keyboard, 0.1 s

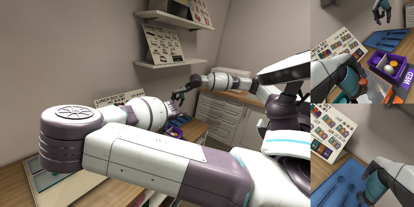R 219 473 1085, 0 100 0, -77 0 64, 26, tips 21 26 153, 22 90 155, 8 54 93. L 63 520 715, 1 100 2, 42 2 -91, 20, tips 22 -37 153, 34 -77 155, 9 -77 154. Base. Camera 628, 3 41 91, 100 -7 0

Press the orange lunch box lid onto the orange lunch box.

L> f2 x15
